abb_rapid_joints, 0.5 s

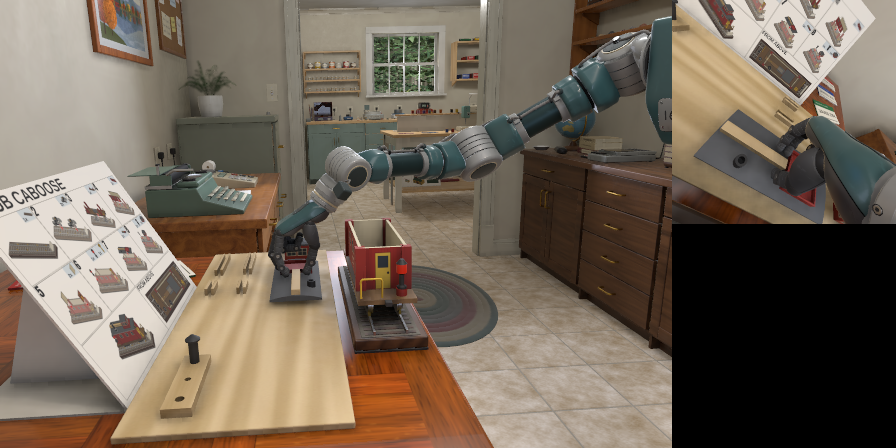R joints 52 30 -43 57 30 -57 32, 736 -288 42, 2 0 -100, 97 -23 2, 25, tips 15 27 124, 23 67 126, 6 67 125, -10 40 66, -21 39 60. Torso joints 672. Base. Camera 936 652 358, -28 -93 -23, -95 30 -3
MoveAbsJ [52.4,29.8,-43.5,57.2,29.8,-57.4,32.2], vmax, fine, tool0;
g_MoveTo 25.5;
Set_thumb [14.8,26.5,124.2];
Set_index [23.3,66.9,125.7];
Set_middle [6.4,67.0,125.3];
Set_ring [-9.7,39.9,66.0];
Set_little [-21.4,39.0,59.7];
Set_torso [671.8];
Set_base [0.0,0.0,0.0];

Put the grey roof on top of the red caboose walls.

MoveAbsJ [52.3,29.8,-43.5,57.1,29.7,-57.2,32.2], vmax, fine, tool0;
g_MoveTo 14.4;
Set_thumb [14.8,31.5,124.2];
Set_index [23.4,60.9,125.7];
Set_middle [6.4,62.0,125.3];
Set_ring [-10.6,40.0,66.2];
Set_little [-21.7,38.9,59.7];
